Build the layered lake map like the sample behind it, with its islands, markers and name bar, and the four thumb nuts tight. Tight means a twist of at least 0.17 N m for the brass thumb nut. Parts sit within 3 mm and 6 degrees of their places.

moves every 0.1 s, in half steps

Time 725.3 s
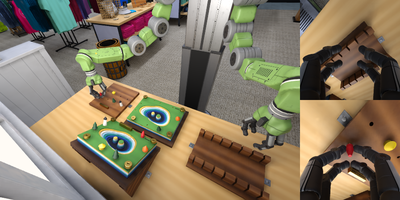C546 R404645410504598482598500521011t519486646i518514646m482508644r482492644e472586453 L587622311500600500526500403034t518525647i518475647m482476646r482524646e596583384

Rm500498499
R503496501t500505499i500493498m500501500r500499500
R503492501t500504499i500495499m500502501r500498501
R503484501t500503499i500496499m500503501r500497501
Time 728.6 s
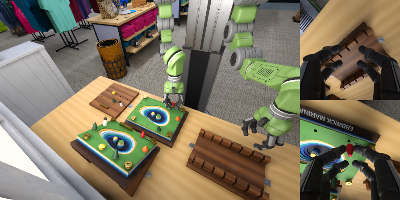C546 R518633367497599483599500483012t519486646i518514647m482511646r482489646e518599450 L587623311500600500526500403034t518525647i518475647m482476646r482524646e596583384

Rm500501500r500499500
R497498503t500502500
hold
Ri500498499m500501500r500499500
Rt500502499
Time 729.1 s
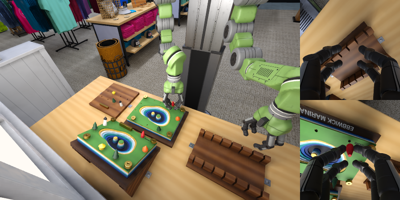C546 R517633367497599483599500483013t519486647i518515647m482513646r482488646e518599450 L587622311500600500526500403034t518525647i518475647m482476646r482524646e596583384

Rm500501500
Rt500501499
R498500505r500499500
R498502505t500502499i500496499m500499500r500501500
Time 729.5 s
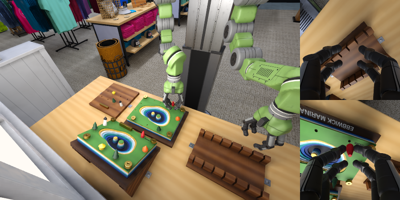C546 R517633368497599483599500483013t519486647i518515647m482513646r482487646e518599451 L587623311500600500526500403034t518525647i518475647m482476646r482524646e596583384

R500504504t500505499i500492498m500495499r500505499
R500506504t500507497i500489496m500492497r500508497
R500506504
R498504505t500506498i500493497m500498499r500502499
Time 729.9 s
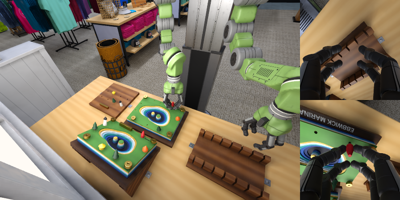C546 R517635368497599483599500483011t519487646i518514646m482507644r482493644e518599451 L587623311500600500526500403034t518525647i518475647m482476646r482524646e596583384

Rt500504499i500494498m500502501r500498501
Rt500503499i500496498m500503501r500497501
Rt500503499i500496499m500503501r500497501
Ri500497499m500503501r500497501
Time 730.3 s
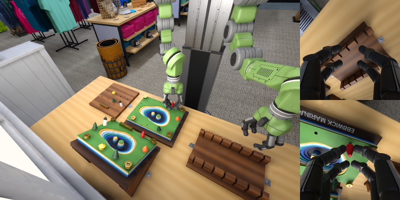C546 R517635368497599483599500483012t519486647i518514646m482510645r482491645e518599452 L587622311500600500526500403034t518525647i518475647m482476646r482524646e596583384

Rt500502499m500503501r500497501
Ri500497499
R501500502
hold
R501502502t500504499i500495499m500498500r500502500
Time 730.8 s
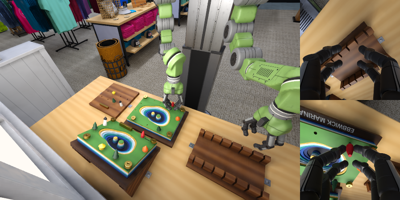C546 R517635368497599483599500483013t519486647i518514647m482512646r482488646e518599451 L587623311500600500526500403034t518525647i518475647m482476646r482524646e596583384

R499506503t500505499i500494498m500497499r500503499
R499506503i500493498
R499504503t500503499i500495498m500499500r500501500
R501502502m500501501r500499501
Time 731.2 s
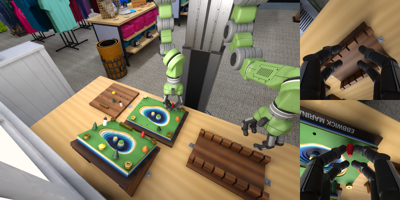C546 R517637368497599483599500483012t519487647i518514647m482510645r482491645e518600452 L587623311500600500526500403034t518525647i518475647m482476646r482524646e596583384

Rt500502499i500496499m500502501r500498501e501490506
R500500504i500497499
hold
Rr500499500
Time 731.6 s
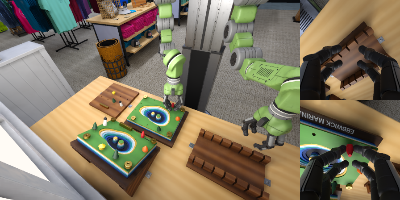C546 R517637368497599483599500483012t519486647i518514647m482511646r482489646e518599452 L587623311500600500526500403034t518525647i518475647m482476646r482524646e596583384

Rm500501500
R499500503
R499502503
R499504503
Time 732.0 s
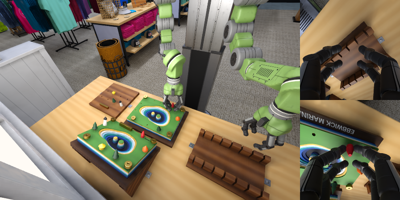C546 R517637368497599483599500483012t519486647i518514647m482512646r482489646e518599452 L587623311500600500526500403034t518525647i518475647m482476646r482524646e596583384

R501506502r500499500
R501506502
hold
hold
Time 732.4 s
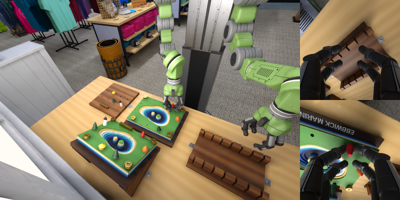C546 R517638368497599483599500483011t519487647i518514646m482512646r482488646e518600452 L587623311500600500526500403034t518525647i518475647m482476646r482524646e596583384

R499500503i500498500
Rt500501500
Rt500499500i500499500
hold
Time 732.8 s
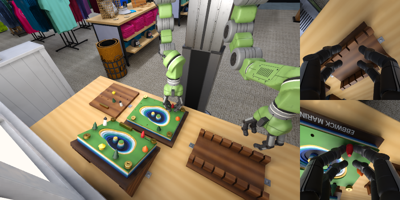C546 R517638368497599483599500483011t519486647i518513647m482512646r482488646e518600452 L587622311500600500526500403034t518525647i518475647m482476646r482524646e596583384

hold
Rt500501500
R501502502
hold
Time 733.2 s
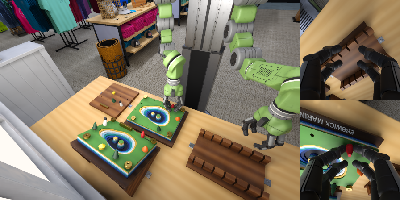C546 R517638368497599483599500483011t519486647i518513647m482512646r482488646e518600452 L587622311500600500526500403034t518525647i518475647m482476646r482524646e596583384

hold
hold
hold
hold
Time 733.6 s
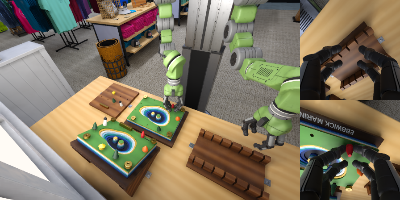C546 R517638368497599483599500483011t519486647i518513647m482512646r482488646e518600452 L587622311500600500526500403034t518525647i518475647m482476646r482524646e596583384

hold
hold
hold
Ri500499500
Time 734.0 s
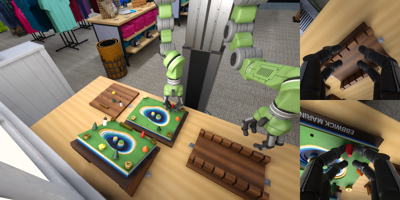C546 R517638368497599483599500483011t519486647i518513647m482512646r482488646e518600452 L587622311500600500526500403034t518525647i518475647m482476646r482524646e596583384

hold
hold
R499502503t500499500i500501500m500502501r500498501
Rt500496500i500505500m500506501r500494501
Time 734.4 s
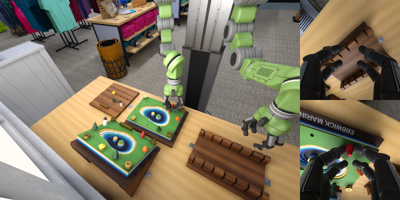C546 R517638368497599483599500483012t519486647i518514647m482513646r482487646e518600452 L587622311500600500526500403034t518525647i518475647m482476646r482524646e596583384

Rt500493500i500507500m500508501r500492501
Rt500493500i500507500m500507500r500493500
Rm500505500r500495500
hold
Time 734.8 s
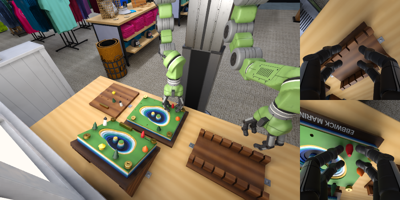C546 R517639368497599483599500483025t519479646i518520646m482521647r482479647e518600452 L587623311500600500526500403034t518525647i518475647m482476646r482524646e596583384

hold
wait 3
R499498503
R499492503
R499478503
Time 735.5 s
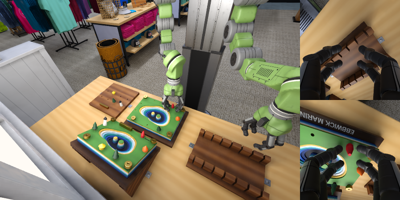C546 R517637368497599483599500483027t519478646i518521646m482522647r482478647e518599452 L587623311500600500526500403034t518525647i518475647m482476646r482524646e596583384

R499464503t500498500i500502500m500502500r500498500
R487462510498498501500t500496500i500504500m500504500r500496500
R471466517500496500500
R436478533500492500500
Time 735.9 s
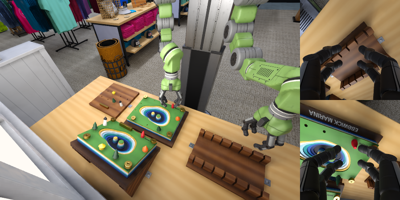C546 R513630370498598483599500486034t519475646i518525646m482525647r482475647e517597452 L587623311500600500526500403034t518525647i518475647m482476646r482524646e596583384

R400490551500488500500
R375498564500486500500
R364500569501484502500
R361500571501484502500
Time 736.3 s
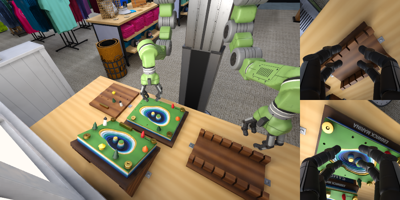C546 R487630383500598482600499497035t519474646i518525646m482526647r482475647e513597460 L587622311500600500526500403034t518525647i518475647m482476646r482524646e596583384

R361500571501484502500
R361500571501484502500
R359500572502484504500
R359500572502484504500
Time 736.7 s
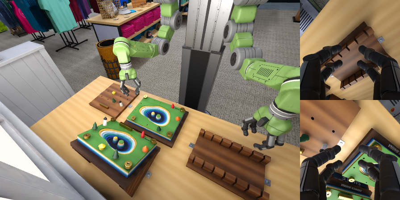C546 R461630396502598482600499507035t519474646i518525646m482526647r482475647e507595462 L587622311500600500526500403034t518525647i518475647m482476646r482524646e596583384

R360500573501484502500
R364500569499484503500
R374502565501486502500
R404514549501490502500
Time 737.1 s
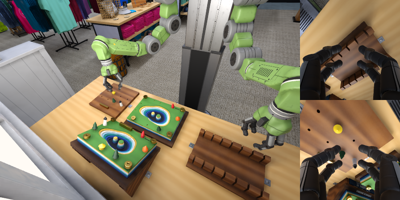C546 R430630412505598482598499519035t519474646i518525646m482526647r482474647e493590460 L587622311500600500526500403034t518525647i518475647m482476646r482524646e596583384

R439530531502494504500
R471540517502496504500
R490538507
R499526503
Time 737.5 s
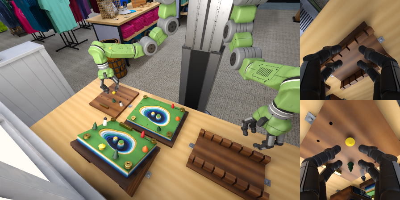C546 R424638415504598483598500522035t519474646i518525646m482526647r482474647e489591460 L587622311500600500526500403034t518525647i518475647m482476646r482524646e596583384

R503512501
hold
hold
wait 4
R503498501
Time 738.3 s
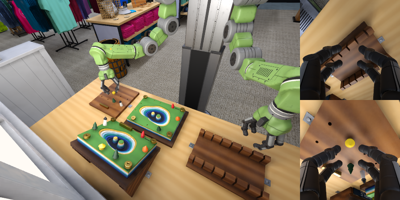C546 R424639415504599483598500522035t519474646i518525646m482526647r482474647e489592460 L587622311500600500526500403034t518525647i518475647m482476646r482524646e596583384

hold
hold
hold
R500502500
R500508500
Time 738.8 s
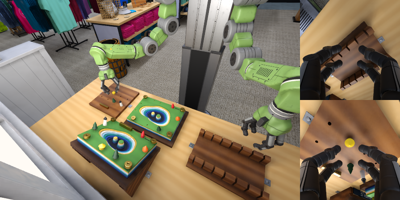C546 R424640415504598483598500522035t519474646i518525646m482526647r482474647e489592460 L587622311500600500526500403034t518525647i518475647m482476646r482524646e596583384

R501516502
R501522502
R501522502
R501522502t500502500i500498500m500496500r500503500
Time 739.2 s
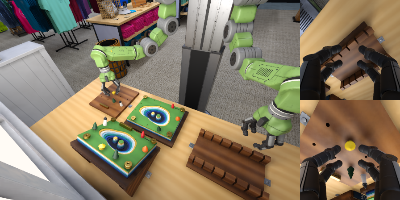C546 R424644415504599483598500522035t519474646i518525646m482526647r482474647e490594460 L587622311500600500526500403034t518525647i518475647m482476646r482524646e596583384

R503514501t500508500i500492500m500491500r500509500
R503506501t500504500i500498500m500498499r500502499
R501502502t500509497i500486496m500486495r500514495
Rt500502500i500498500m500497500r500503500
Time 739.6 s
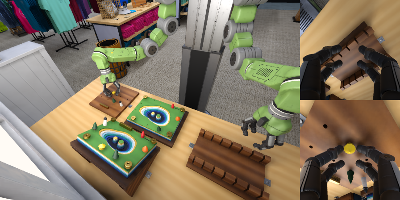C546 R424646414504598483598500522023t519481646i518520646m482519646r482481646e490594460 L587622311500600500526500403034t518525647i518475647m482476646r482524646e596583384

Rt500503501i500497501m500497501r500503501
Rt500497501i500503501m500500502r500500502
Rt500511496i500482494m500484494r500516494
Rt500524488i500465481m500466481r500533481
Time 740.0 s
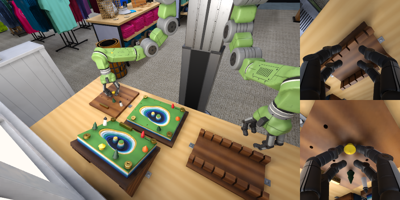C546 R424646415504599483598500522018t519482646i518516646m482513646r482487645e490594460 L587622311500600500526500403034t518525647i518475647m482476646r482524646e596583384

Rt500533481i500456470m500459470r500541470
Rt500528485i500461475m500469479r500531479e503490501
Rt500525487i500464478m500473482r500527483
Rt500523488i500466480m500475484r500525485
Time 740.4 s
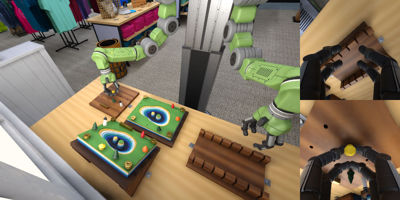C546 R424646414504599483598500522011t519487645i518513645m482505642r482495642e490594460 L587622311500600500526500403034t518525647i518475647m482476646r482524646e596583384

R501496502t500521490i500468482m500477486r500523487
R501494502t500520491i500469484m500478488r500522488
R501494502t500519492i500471485m500479489r500521489
Rt500518491i500472485m500480489r500519489
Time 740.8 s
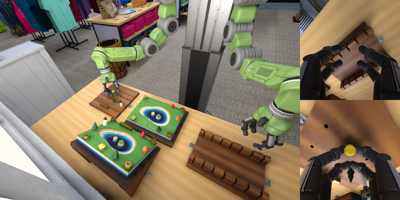C546 R424645415504598483598500522011t519486645i518514645m482505643r482495642e490593460 L587622311500600500526500403034t518525647i518475647m482476646r482524646e596583384

R501496502t500516493i500474487m500483491r500517491
Rt500513494i500478490m500486493r500513493
Rt500511496i500481492m500489495r500511495
R503500501t500510496i500483493m500491496r500509496
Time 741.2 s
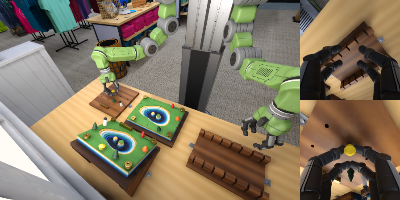C546 R424645415504599483598500522012t519486645i518514645m482505643r482494643e490593460 L587622311500600500526500403034t518525647i518475647m482476646r482524646e596583384

Rt500509496i500484493m500492496r500507496
Rt500508497i500486495m500494497r500506498
R501496502t500507497i500488495m500496498r500504498
R501492502
R501484502
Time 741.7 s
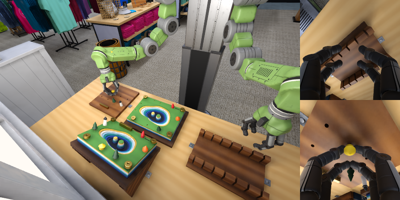C546 R424645414504599483598500522013t519485646i518514646m482506644r482494643e490593460 L587622311500600500526500403034t518525647i518475647m482476646r482524646e596583384

R501474502
R503464501t500508497i500487495m500494497r500506498
R503456501t500509497i500486494r500506497
R512456488500498500500m500493497
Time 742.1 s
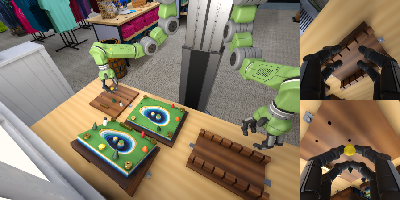C546 R424638414503598483598500522013t519485646i518514646m482506643r482494643e489591460 L587622311500600500526500403034t518525647i518475647m482476646r482524646e596583384

R529462467500494500500m500494497
R552476440499490498500
R576488409499486498500t500508497i500488495m500495498r500505498
R593494389500484500500t500507497m500496498r500504498
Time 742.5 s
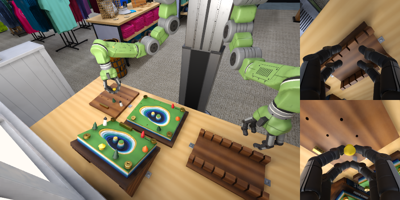C546 R434632402505598483596500528013t519485646i518514646m482506643r482494643e492590456 L587622312500600500526500403034t518525647i518475647m482476646r482524646e596583384

R602498380500482500500i500489496r500504499
R604500379497482499500
R604498379497480499500i500488495r500504498
R604498379499480498500
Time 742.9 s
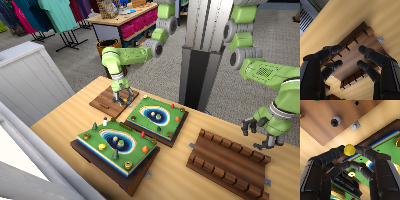C546 R456632376507599484591500541013t519485646i518514646m482506643r482493644e496590446 L587622311500600500526500403034t518525647i518475647m482476646r482524646e596583384

R603498378499482498500
R602498380497482499500t500508497i500487495m500494498r500506498
R596498387497482499500t500509497i500486494m500493497r500507497
R579498408497486499500i500485494
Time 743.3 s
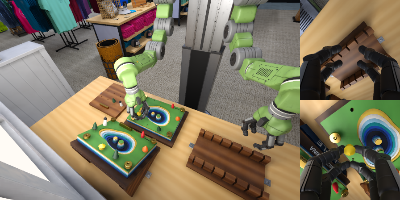C546 R478632350509599486585500553013t519485646i518514646m482506644r482494643e500586430 L587623311500600500526500403034t518525647i518475647m482476646r482524646e596583385

R557498435497490499500i500486494
R530502465t500508497i500487495m500494497r500505498
R510504489t500507497i500489496m500496498r500504498
R500502500i500490496m500497498r500503498
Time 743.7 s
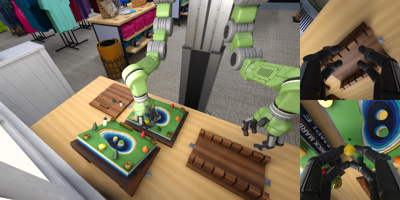C546 R486633341510599486582500557013t519485646i518514646m482506643r482494643e502583423 L587623311500600500526500403034t518525647i518475647m482476646r482524646e596583385

R499500503498500501500t500506498m500497499r500502499
Rr500503499
Rt500508497i500486495m500494498r500506498
Rt500509497m500493497
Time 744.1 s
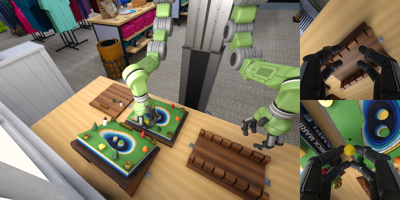C546 R486633341510598486582500557013t519485646i518514646m482506644r482493643e502583423 L587622311500600500526500403034t518525647i518475647m482476646r482524646e596583385

hold
Ri500488495m500495498r500505498
R498498505t500507498i500490496m500497499r500503499
Rt500505498i500492497m500499500r500501500
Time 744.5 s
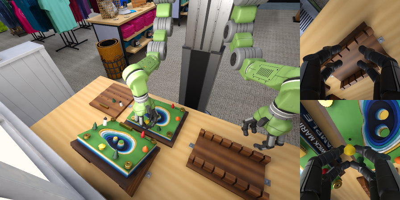C546 R486633341510598486582500557013t519485646i518514646m482506644r482493644e502583423 L587623311500600500526500403034t518525647i518475647m482476646r482524646e596583385

R498500505i500493497m500501500r500500501
Rt500503499i500495499m500502501r500498501
R499498503i500496499m500503501r500497501
Rt500502500i500496499
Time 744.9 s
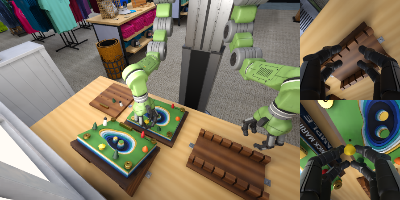C546 R486633341510598486582500557014t519485646i518515647m482508645r482492645e502583423 L587623311500600500526500403034t518525647i518475647m482476646r482524646e596583385

R499500503i500496499m500502501r500497501
R500504504t500501500i500497499m500502501
R499510507
R497512508i500498499m500502500r500498500
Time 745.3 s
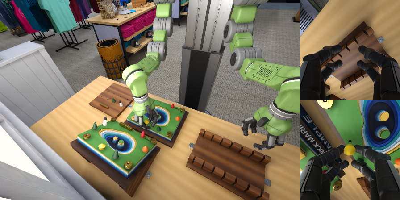C546 R486634341510598486582500557015t519484647i518515647m482510646r482489646e502584424 L587623311500600500526500403034t518525647i518475647m482476646r482524646e596583385

R497510508
R499506507
R500502504i500497499
Rt500504498i500493498m500496499r500504499
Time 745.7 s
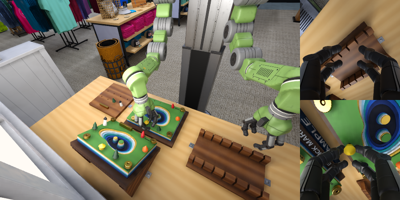C546 R485636342510598486582500557015t519484647i518515646m482512646r482488646e502585424 L587622311500600500526500403034t518525647i518475647m482476646r482524646e596583385

Rt500506498i500491497m500494498r500506498
Rm500494498r500506498
hold
Rt500504499i500493498m500500501r500501500
Rt500503499i500495498m500502501r500499501
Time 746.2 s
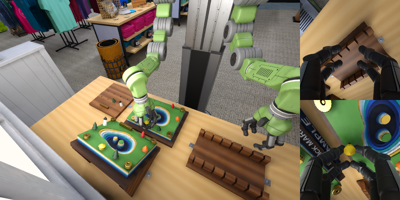C546 R485636342510598486582500557014t519485647i518514646m482507644r482492644e502585424 L587623311500600500526500403034t518525647i518475647m482476646r482524646e596583385

R502502504i500496499m500503501r500497501
R502504504t500502499i500497499r500497501
R500506504m500503501r500497501
R499506503i500498499
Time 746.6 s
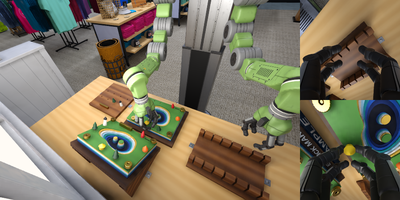C546 R485637342510598486582500557015t519484647i518515647m482510645r482490645e502585425 L587623311500600500526500403034t518525647i518475647m482476646r482524646e596583385

R499506503t500502500r500498501
Rt500502499i500497499r500499500
Rt500503499i500495498m500499499r500501499
Rt500502499i500496499m500499500r500501500
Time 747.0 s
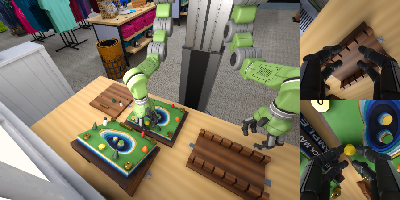C546 R485638342510598486582500557015t519484647i518515646m482511646r482489646e502585425 L587623311500600500526500403034t518525647i518475647m482476646r482524646e596583385

Rt500503499i500495498
Rt500505499i500492498m500496499r500504499
R499500503i500493498
Rt500504499i500494498m500498499r500502499
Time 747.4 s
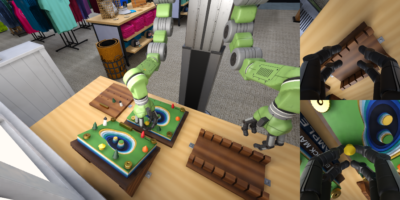C546 R485638342510598486582500557014t519484647i518515646m482508645r482492645e502585425 L587623311500600500526500403034t518525647i518475647m482476646r482524646e596583385

R499502503t500503499i500495498m500501500r500499500
Ri500496499
R502502504i500498500r500499501
Rt500500501i500499500m500499500r500501500
